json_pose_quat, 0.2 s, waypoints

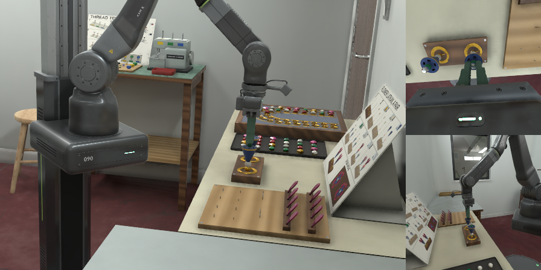R 423 293 107, 0 0 -100, 71 -71 0, 11. Base. Camera 1569 -739 538, -77 58 -27, 59 81 6
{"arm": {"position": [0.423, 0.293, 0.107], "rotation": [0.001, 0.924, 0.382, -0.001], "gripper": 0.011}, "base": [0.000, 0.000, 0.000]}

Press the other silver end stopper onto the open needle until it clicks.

{"arm": {"position": [0.422, 0.293, 0.100], "gripper": 0.000}}
